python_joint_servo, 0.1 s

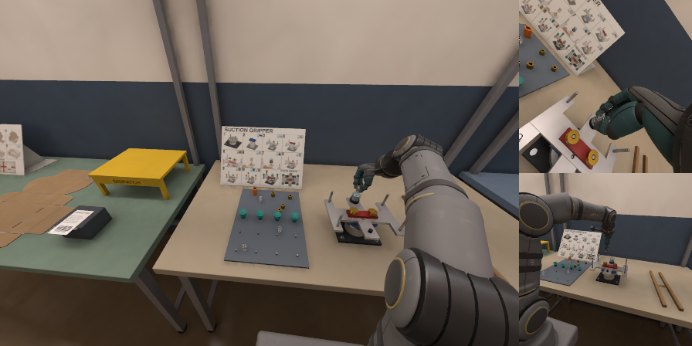R joints 2 6 -22 85 23 58 -35, 507 -118 195, 0 0 -100, 100 9 0, 4, tips 13 30 104, 20 49 106, 5 43 104. Torso joints 400. Base. Camera 27 168 562, 82 9 -57, 11 -99 0
arm.servo_j([0.031, 0.104, -0.392, 1.477, 0.398, 1.015, -0.613])
arm.gripper.move(0.004)
arm.move_thumb(0.013, 0.030, 0.104)
arm.move_index(0.020, 0.049, 0.106)
arm.move_middle(0.005, 0.043, 0.104)
torso.move(0.400)
base.move(0.000, 0.000, 0.000)

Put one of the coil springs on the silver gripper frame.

arm.servo_j([0.166, 0.113, -0.471, 1.466, 0.497, 1.087, -0.790])
arm.gripper.move(0.000)
arm.move_thumb(0.015, 0.041, 0.100)
arm.move_index(0.018, 0.038, 0.102)
arm.move_middle(0.005, 0.042, 0.105)
